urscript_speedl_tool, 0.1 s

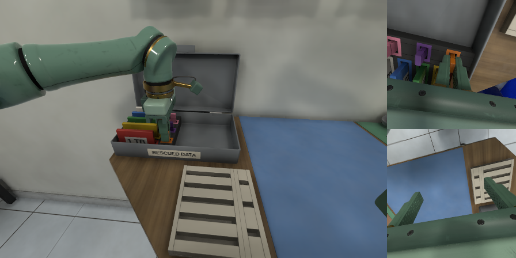R 179 86 43, 0 100 0, -100 0 10, 110. L -77 265 358, 1 100 0, -9 0 -100, 8. Base. Head 6 34. Camera 317, 0 56 83, 100 0 0

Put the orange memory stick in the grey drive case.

speedl(in_tool([0.000, 0.000, 0.000, 0.00, 0.00, 0.00]), a=5) # right
rq_move(0) # right
speedl(in_tool([0.000, 0.000, 0.000, 0.00, 0.00, 0.00]), a=5) # left
rq_move(200) # left
set_base([0.000, 0.000, 0.00])
set_head([0.00, 0.00])
